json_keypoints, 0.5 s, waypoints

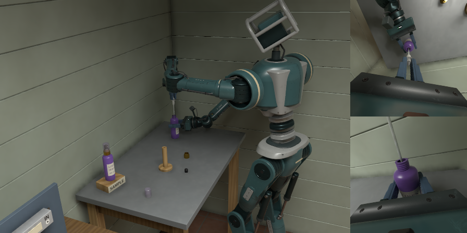R 582 184 87, 81 57 -12, 58 -82 0, 47. L 568 174 254, 1 0 -100, 2 100 0, 11. Base. Camera -864 1389 900, 70 -60 -38, -66 -75 -5
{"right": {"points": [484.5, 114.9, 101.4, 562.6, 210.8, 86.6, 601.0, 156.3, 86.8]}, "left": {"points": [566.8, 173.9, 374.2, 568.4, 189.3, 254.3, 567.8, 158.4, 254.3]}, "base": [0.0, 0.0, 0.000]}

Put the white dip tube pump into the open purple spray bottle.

{"right": {"points": [484.7, 114.6, 101.1, 564.1, 208.3, 86.1, 599.0, 159.6, 86.5]}, "left": {"points": [568.9, 173.9, 304.3, 568.3, 187.7, 184.3, 567.9, 160.1, 184.3]}, "base": [0.4, 0.1, 0.000]}
